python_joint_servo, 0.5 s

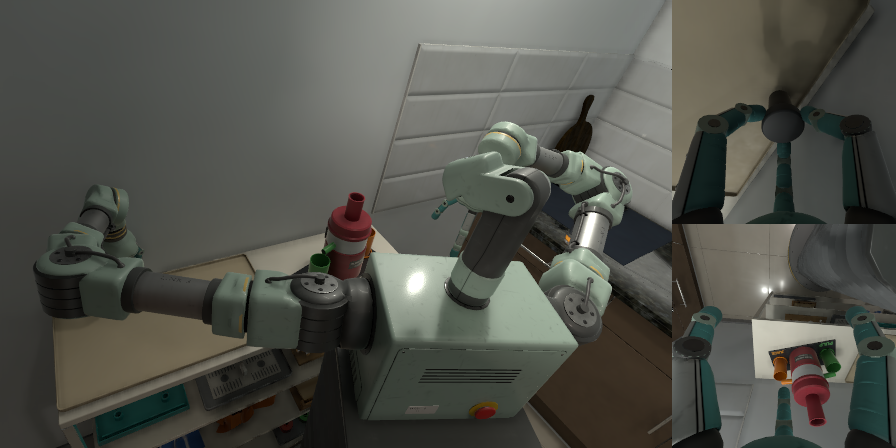R joints 111 40 -76 127 -106 127 136, 339 -160 1147, 0 0 -100, 0 100 0, 142, tips 0 -82 147, 71 41 147, -71 41 147. L joints 75 86 -87 80 -116 85 54, 390 652 896, 11 5 -99, 10 99 6, 44, tips 0 29 146, 27 -16 146, -25 -15 146. Torso joints 378. Base. Camera -342 305 1672, 78 -18 -60, -10 -98 17
right.servo_j([1.930, 0.707, -1.319, 2.211, -1.843, 2.219, 2.379])
right.gripper.move(0.142)
right.move_thumb(0.000, -0.082, 0.147)
right.move_index(0.071, 0.041, 0.147)
right.move_middle(-0.071, 0.041, 0.147)
left.servo_j([1.311, 1.503, -1.516, 1.398, -2.026, 1.482, 0.941])
left.gripper.move(0.044)
left.move_thumb(0.000, 0.029, 0.146)
left.move_index(0.027, -0.016, 0.146)
left.move_middle(-0.025, -0.015, 0.146)
torso.move(0.378)
base.move(0.000, 0.000, 0.000)

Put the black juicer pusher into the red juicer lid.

left.servo_j([1.356, 1.512, -1.487, 1.435, -2.078, 1.580, 0.930])
left.gripper.move(0.028)
left.move_thumb(0.000, 0.016, 0.142)
left.move_index(0.012, -0.006, 0.140)
left.move_middle(-0.009, -0.006, 0.140)
